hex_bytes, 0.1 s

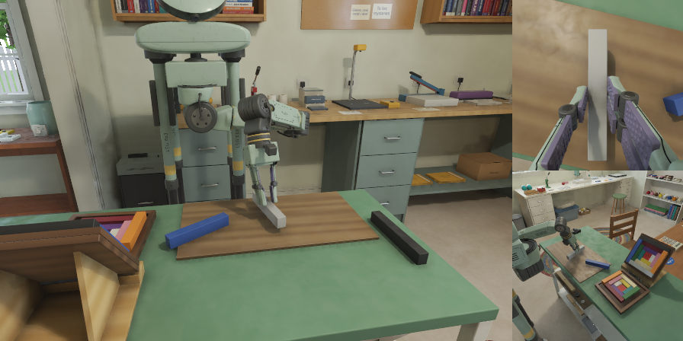R 28 378 746, 14 93 -35, -92 0 -38, 24. Camera 450, 0 37 93, 100 1 0

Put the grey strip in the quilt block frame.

81D8037B4800800800D95
